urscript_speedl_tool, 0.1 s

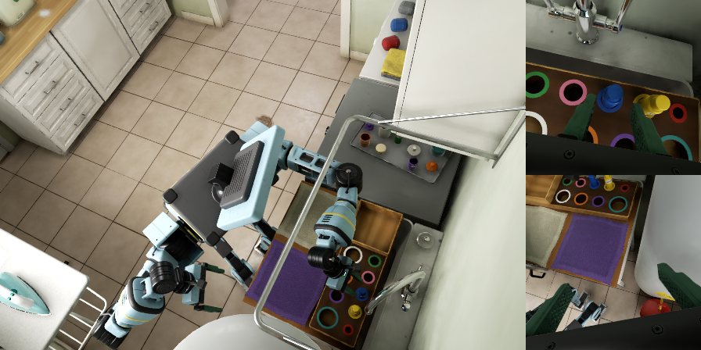R -344 1279 306, 58 82 0, 0 0 -100, 110. L 92 1470 346, 52 81 -27, -46 0 -89, 45. Base. Camera 1596, -14 87 48, 99 16 0

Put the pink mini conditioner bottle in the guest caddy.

speedl(in_tool([0.000, 0.000, 0.000, 0.00, 0.00, 0.00]), a=5) # right
rq_move(0) # right
speedl(in_tool([-0.004, -0.027, -0.017, 0.03, 0.01, -0.03]), a=5) # left
rq_move(151) # left
set_base([0.000, 0.000, 0.00])
